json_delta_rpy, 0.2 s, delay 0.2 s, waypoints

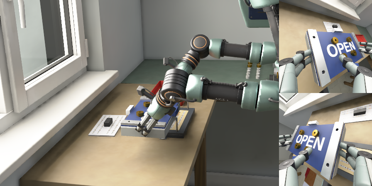R 399 -103 137, 48 57 -67, 34 -82 -46, 70, tips 0 -44 146, 12 43 146, -12 43 146. L 399 105 138, 48 -57 -67, -34 -82 46, 70, tips 0 44 146, 12 -43 146, -12 -43 146. Base. Camera 48 1407 664, 27 -91 -31, -96 -26 -5

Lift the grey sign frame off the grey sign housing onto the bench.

{"right": {"position": {"x": 0.6, "y": 11.9, "z": 2.4}, "rotation": {"roll": 2.5, "pitch": -0.3, "yaw": 1.2}, "grip": 0.44, "thumb": {"thumb_x": 0.0, "thumb_y": 0.1, "thumb_z": 0.0}, "index": {"index_x": 0.0, "index_y": -32.8, "index_z": -5.0}, "middle": {"middle_x": 0.0, "middle_y": -29.5, "middle_z": -4.3}}, "left": {"position": {"x": 1.0, "y": -11.4, "z": 3.0}, "rotation": {"roll": -2.4, "pitch": -0.1, "yaw": -1.2}, "grip": 0.44, "thumb": {"thumb_x": 0.0, "thumb_y": 0.2, "thumb_z": -0.2}, "index": {"index_x": 0.0, "index_y": 27.1, "index_z": -4.0}, "middle": {"middle_x": 0.0, "middle_y": 30.1, "middle_z": -5.0}}, "base": {"forward": 1.8, "left": 18.5, "turn_left": 0.0}}
